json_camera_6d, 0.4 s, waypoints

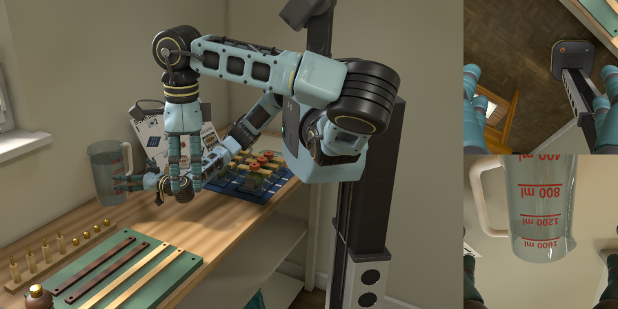R -342 66 1539, -84 -21 50, -54 35 -76, 112, tips 18 -78 124, 19 78 124, -19 78 124, -19 -78 124. L -83 26 822, 2 91 41, -9 -41 91, 112, tips 19 66 131, 19 -66 131, -19 -66 131, -19 66 131. Base. Camera 824, -2 -91 -41
{"right": {"position": [-0.342, 0.066, 1.539], "rotation": [0.013, 0.912, 0.411, -0.540, 0.352, -0.764], "gripper": 0.112, "thumb": [0.018, -0.078, 0.124], "index": [0.019, 0.078, 0.124], "middle": [-0.019, 0.078, 0.124], "ring": [-0.019, -0.078, 0.124]}, "left": {"position": [-0.083, 0.026, 0.822], "rotation": [-0.996, 0.054, -0.077, -0.092, -0.407, 0.909], "gripper": 0.112, "thumb": [0.019, 0.066, 0.131], "index": [0.019, -0.066, 0.131], "middle": [-0.019, -0.066, 0.131], "ring": [-0.019, 0.066, 0.131]}, "base": [0.000, 0.000, 0.000]}

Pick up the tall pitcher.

{"right": {"position": [-0.382, 0.074, 1.571], "rotation": [0.020, 0.912, 0.409, -0.543, 0.354, -0.762], "gripper": 0.112, "thumb": [0.018, -0.078, 0.124], "index": [0.019, 0.078, 0.124], "middle": [-0.019, 0.078, 0.124], "ring": [-0.019, -0.078, 0.124]}, "left": {"position": [-0.084, 0.026, 0.822], "rotation": [-0.996, 0.054, -0.077, -0.092, -0.407, 0.909], "gripper": 0.112, "thumb": [0.019, 0.066, 0.131], "index": [0.019, -0.066, 0.131], "middle": [-0.019, -0.066, 0.131], "ring": [-0.019, 0.066, 0.131]}, "base": [0.000, 0.000, 0.000]}
